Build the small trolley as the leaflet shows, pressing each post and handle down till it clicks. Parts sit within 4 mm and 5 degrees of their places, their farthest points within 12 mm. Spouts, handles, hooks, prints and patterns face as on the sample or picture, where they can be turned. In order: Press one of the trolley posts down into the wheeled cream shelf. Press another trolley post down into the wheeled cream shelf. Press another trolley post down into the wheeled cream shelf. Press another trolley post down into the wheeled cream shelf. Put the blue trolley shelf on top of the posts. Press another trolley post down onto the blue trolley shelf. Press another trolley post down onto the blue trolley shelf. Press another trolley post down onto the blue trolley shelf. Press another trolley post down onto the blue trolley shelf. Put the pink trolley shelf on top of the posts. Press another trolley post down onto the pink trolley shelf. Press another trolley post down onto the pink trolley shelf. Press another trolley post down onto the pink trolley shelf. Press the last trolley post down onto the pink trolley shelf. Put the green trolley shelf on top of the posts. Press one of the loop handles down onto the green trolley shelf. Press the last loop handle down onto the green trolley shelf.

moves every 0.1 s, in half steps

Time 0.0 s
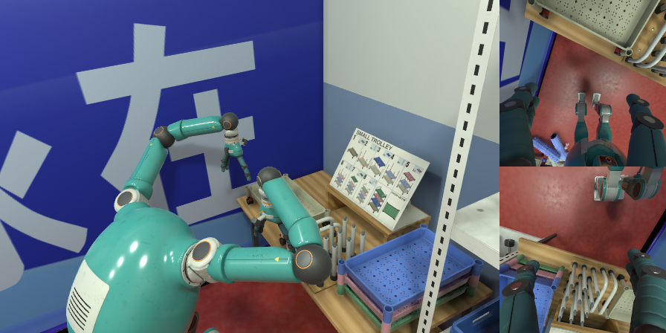C528 R502693479501600501429500570126t500425646i512574647m488574647e523656410 L469686583500600500571500429126t500575645i512426647m488426647e396642595

hold
R500496500 L500496500
R500488500e500492500 L500488500e503502503
R498478499e500482500 L499476497e505498504
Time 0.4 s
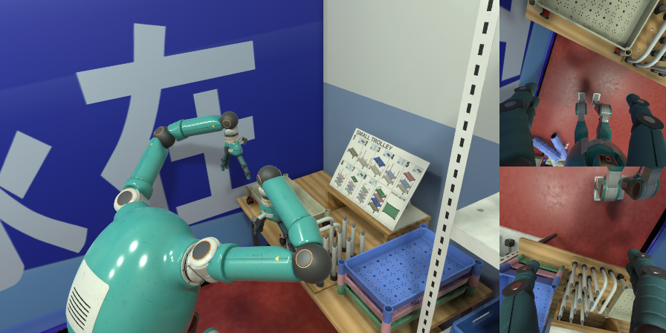C528 R502691479501600501428500570126t500425646i512574647m488574647e523655410 L469684583501600500571499429126t500575645i512426647m488426647e396642595

R498468499e498472499 L498466499e506488502
R500458500e499468502 L500458500e504482500
R500452500501500498500e500468504 L500452500501500498500e505476498
R500458500e501468503 L500456500e503474497
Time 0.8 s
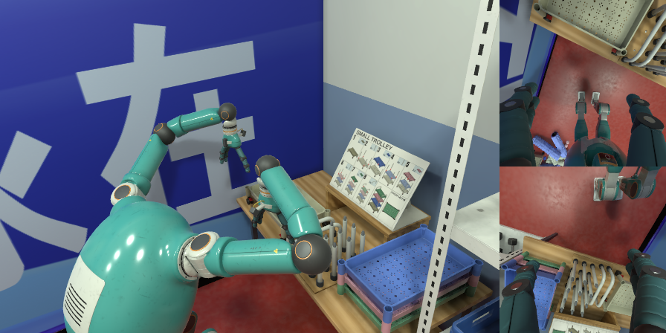C528 R502682479501600501429500570126t500425646i512574647m488574647e523649411 L469675582501600500571499429126t500575645i512426647m488426647e397639595

R500462500e500466500 L500462500e503472497
R500462500e498464499 L500462500e504470495
R500464500e498466499 L500464500e504470495
R500464500e500468500 L500464500502500501500e504470495
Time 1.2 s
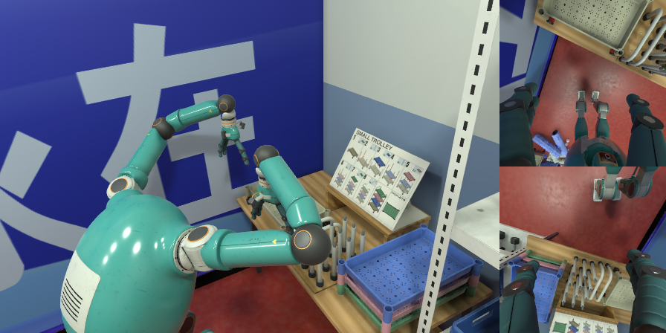C528 R502674478501600501429500570126t500425646i512574647m488574647e522641411 L469666583501600500571499429126t500575645i512426647m488426647e398632594

R500462500e500466500 L500460500e504468495
R500460500e498464499 L500460500e502466494
R500462500e500466500 L500462500e502468494
R500462500e498466499 L501462498e501466496
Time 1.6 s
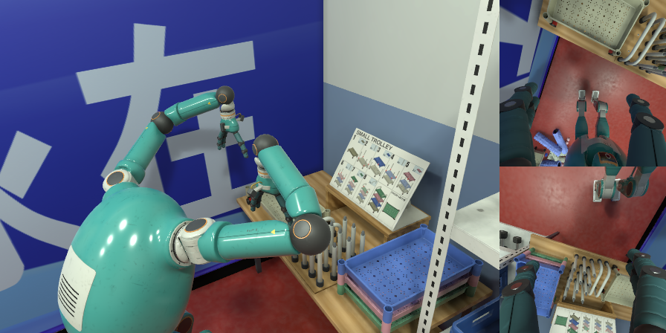C528 R502665478501600501429500570126t500425646i512574647m488574647e522634411 L469658582501600501571500429126t500575645i512426647m488426647e398625593

R500460500e498462499 L501458498e500462494
R500460500e498462499 L500460500e500464494
R500458500e498464499 L499456502e500464494
R500460500e498466499 L500460500e500464494
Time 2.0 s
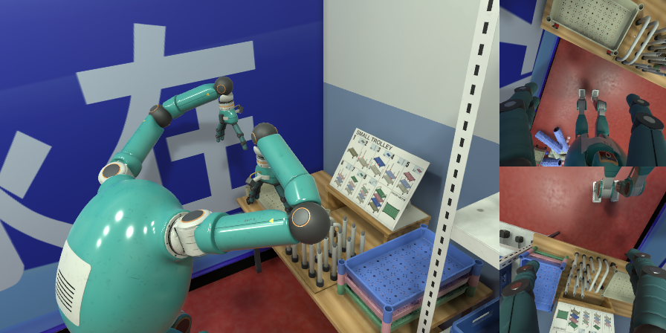C528 R502656478501600501429500570126t500425646i512574647m488574647e522626411 L468649583501600501571500429126t500575645i512426647m488426647e398618591

R500462500e498464499 L501462498e498464493
R500462500501500498500e497462497 L500464500e498462493
R500460500e497462497 L500460500e497460492
R500458500e496460499 L500456500501500498500e497458490
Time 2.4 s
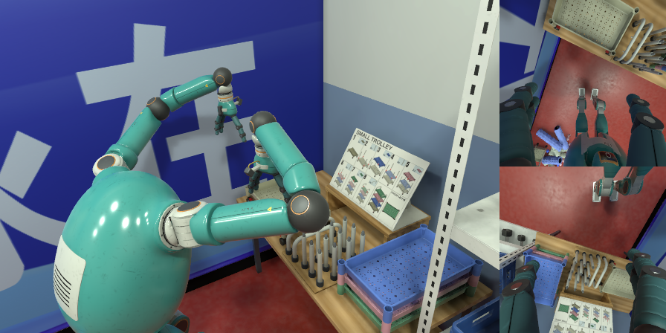C528 R502648478502600502429500570126t500425646i512574647m488574647e521618411 L468640582501600501571500429126t500575645i512426647m488426647e398609590

R500460500e496462499 L500458500e498460488
R500466500e496466499 L500466500e498464488
R500470500e496470499 L500472500499500502500e501466487
R500474500499500502500e498474499 L502476501e501472487
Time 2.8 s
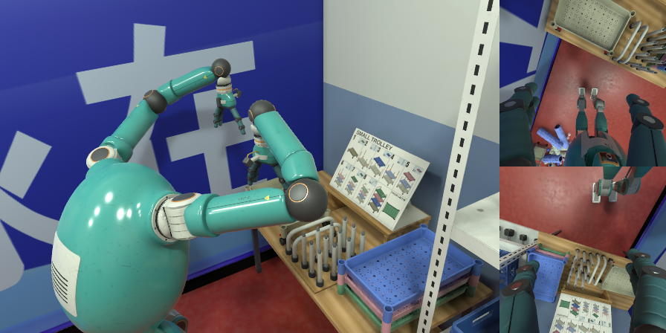C528 R502640478502600501429500570126t500425646i512574647m488574647e520610411 L468633582501600501571500429126t500575645i512426647m488426647e398601587

R501486503e498480499 Le500478489
R503498503499500502500e500492500 L503500503498500499500
Re502504505 L501510503497500501500
hold
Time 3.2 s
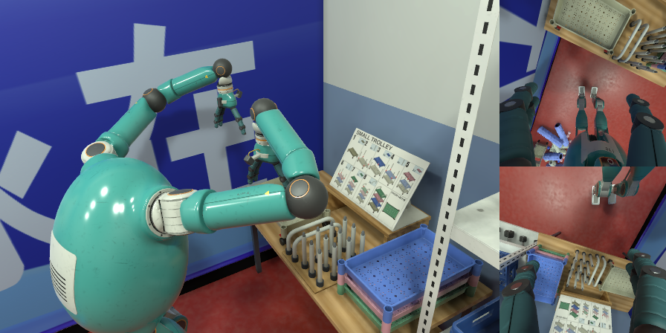C528 R502640479500600500429500570126t500425646i512574647m488574647e520608411 L469634583500600499571499429126t500575645i512426647m488426647e398599586

hold
hold
hold
B503498494
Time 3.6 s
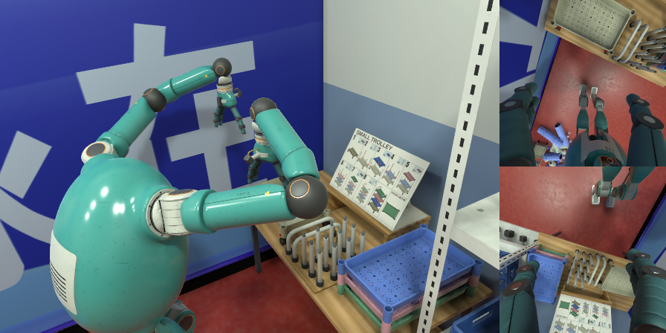C528 R502640479500600501429500570126t500425646i512574647m488574647e521608411 L469633583501600499571499429126t500575645i512426647m488426647e398599586

B509495483
B517492470
B524488458
B530484447
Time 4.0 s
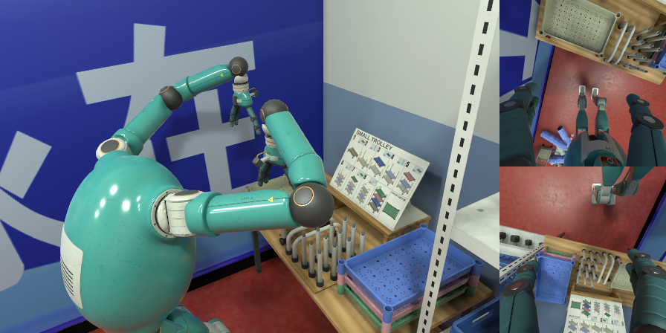C528 R511639471501600501436500577126t500425646i512574647m488574647e522608403 L488633577501600499563499423126t500575645i512426647m488426647e414599587

B534481438
B537478431
B540477425
B542476423
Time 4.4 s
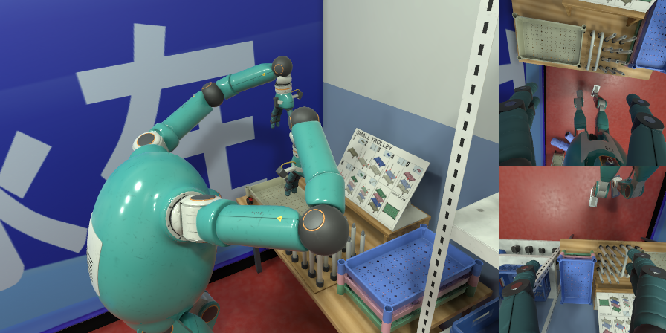C528 R528639450501600501453500589126t500425646i512574647m488574647e525608383 L528633559500600499546499411126t500575645i512426647m488426647e455599585

B542476423
B540477425
L499498497 B538478429
B535480435
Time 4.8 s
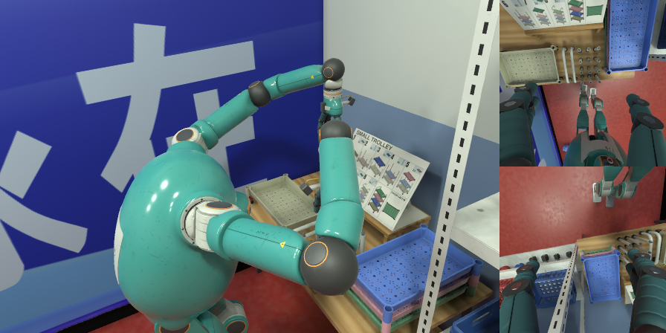C528 R541640425501600500474500597126t500425646i512574647m488574647e522608360 L564633532500600499525499403126t500575645i512426647m488426647e500599572

B531483444
B525486454
B518490466
B511494478
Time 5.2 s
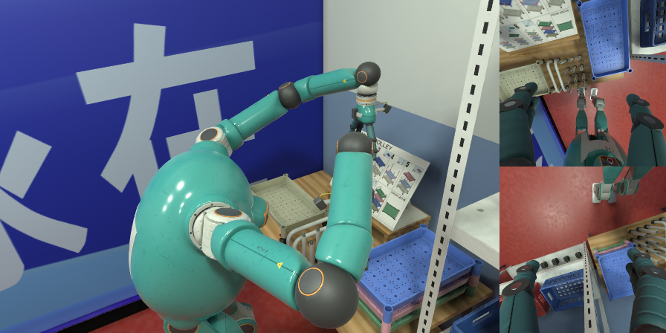C528 R545640410501600501486500599126t500425646i512574647m488574647e518608346 L583633512500600500513500401126t500575645i512426647m488426647e526599559

hold
hold
hold
hold
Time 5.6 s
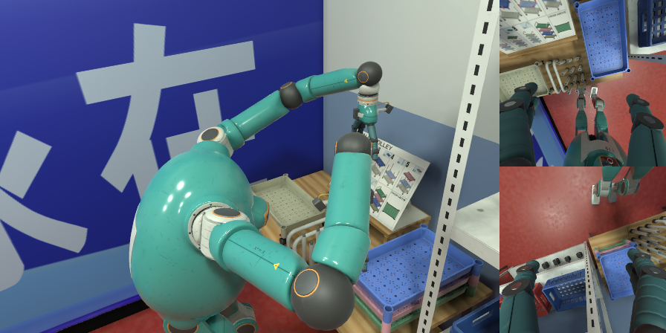C528 R545639409501600500487500599126t500425646i512574647m488574647e517608345 L582633512500600499512499401126t500575645i512426647m488426647e529599558

hold
hold
hold
hold
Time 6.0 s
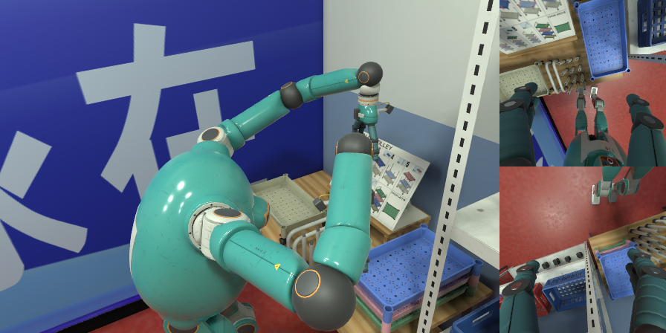C528 R545639409501600500487500599126t500425646i512574647m488574647e517608345 L583633512500600499512499401126t500575645i512426647m488426647e529599558

R500500500 L496530500494502493500t500492500i500508500m500508500e485506533
L488562502487504484500t500488500i500512500m500512500e472518566
L481584505482506480500t500489500i500511500m500511500e465538583
L477586504479506477500t500491500i500511500m500511500e463556584
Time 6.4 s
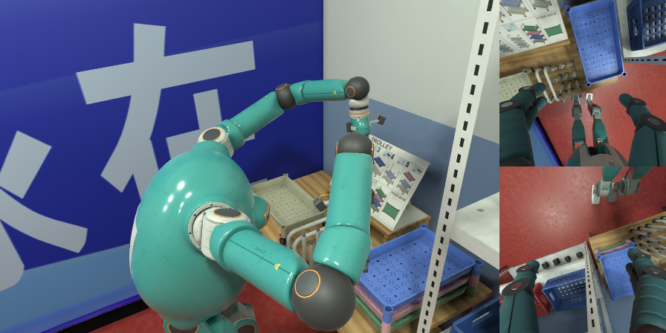C528 R545639409501600500487500599126t500425646i512574647m488574647e517608345 L580646512512599489508488401107t500563646i512438647m488438647e524603569

L474592505478510474500t500493500i500511500m500511500e456566584
L472594506479512472500t500494500i500511500m500511500
L465590508481514473500t500494500i500511500m500511500
L460586508481518473500t500494500i500511500m500511500
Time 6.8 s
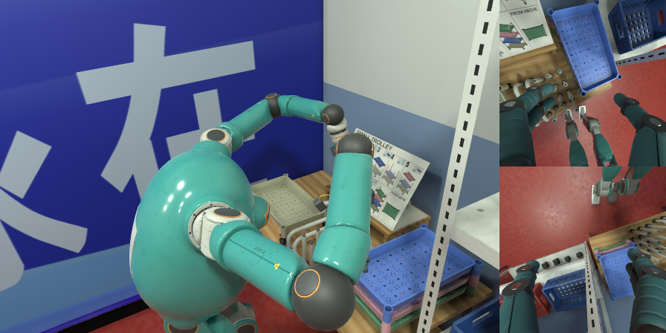C528 R545640409501600500487500599126t500425646i512574647m488574647e517608345 L574665513529592473495473404086t500555646i512452647m488452647e513616586

L460578508483520472500t500493500i500511500m500511500
L458574509485520473500t500492500i500511500m500511500
L457568511485522473500t500491500i500512500m500512500
L454562514487524473500t500491500i500512500m500512500
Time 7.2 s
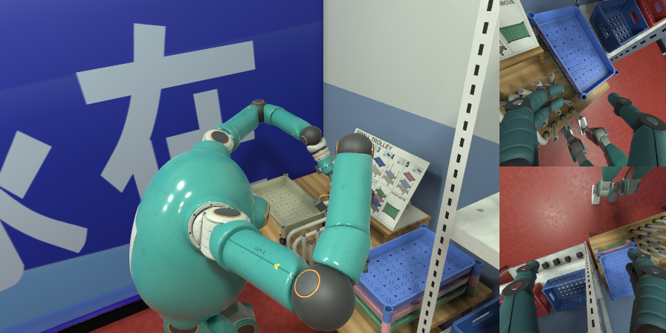C528 R545640409501600500487500599126t500425646i512574647m488574647e517608345 L565681515542581458474466409062t500545646i512466647m488466647e498625598

L451558515489524474500t500491500i500511500m500511500
L451554515491524475500t500490500i500506500m500506500
L452556518491524473500t500489499i500504499m500504499
L451556520492524471500t500488500e441502518
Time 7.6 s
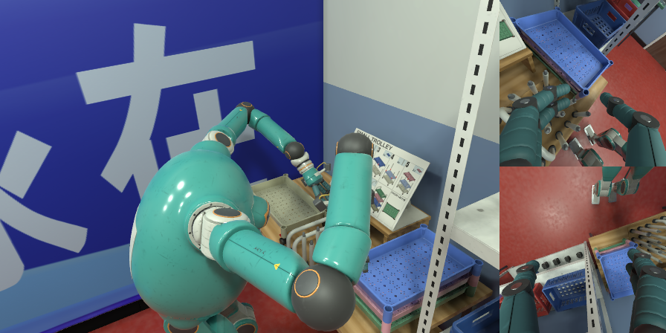C528 R545640409501600500487500599126t500425646i512574647m488574647e517608345 L555692518548568445452468418042t500533646i512474647m488474647e483628605

L451558521492524471500t500490498i500509498m500509498
L447562524494524472500t500497500i500501500m500501500
L448568529494524472500t500491498i500505499m500505499
L449570532492522471500t500500501i500497501m500497501
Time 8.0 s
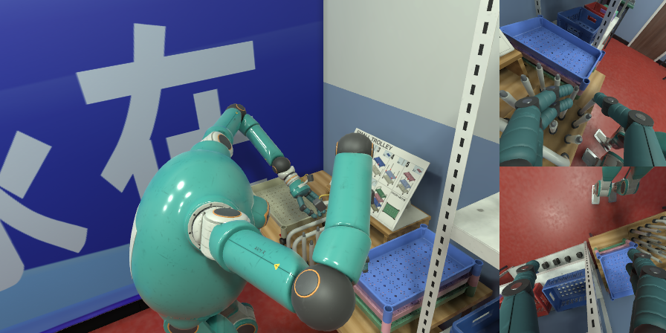C528 R545640409501600500487500599126t500425646i512574647m488574647e517608345 L543706524550555433432477430028t500523645i512479646m488479646e473629607

L447574535492522471500i500497501m500497501
L444580538495522470500t500503501
L445582541496520471500
L448582540496518471500
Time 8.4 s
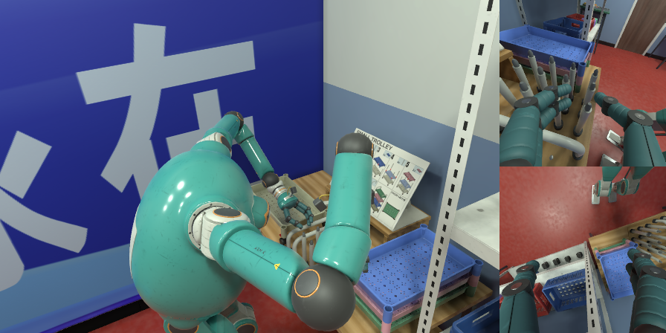C528 R545640409501600500487500599126t500425646i512574647m488574647e517608345 L531723532550541424419491442033t500526646i512475647m488475647e469637608

L460580530497514475500
L474576516497510481500
L491558501497506490500
L503538493500502496500
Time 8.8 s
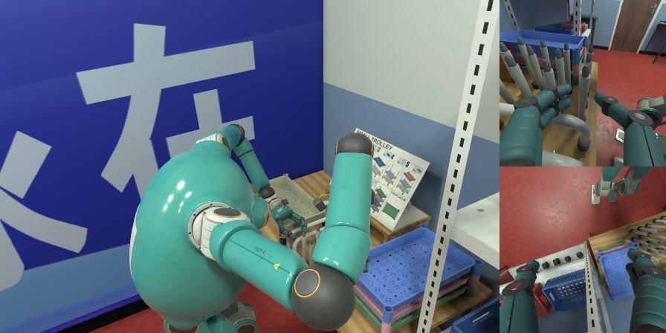C528 R545639409501600500487500599126t500425646i512574647m488574647e517608345 L526737535549534419414500448033t500526646i512475647m488475647e469651606

L506518491
hold
hold
hold
hold
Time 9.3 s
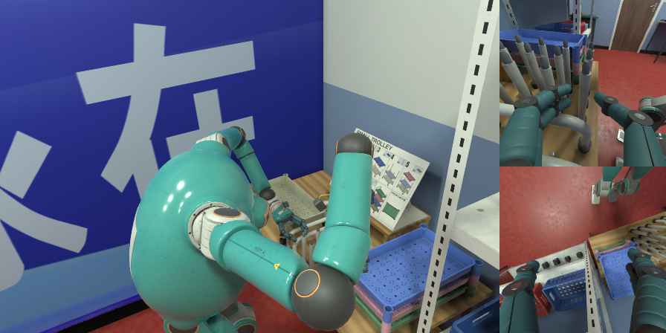C528 R545640409501600500487500599126t500425646i512574647m488574647e517608345 L527738534549534420415500448033t500526646i512475647m488475647e469653605

L507502488
L512506475501500503500
L514506469
L512504475t500495500i500504500m500504500
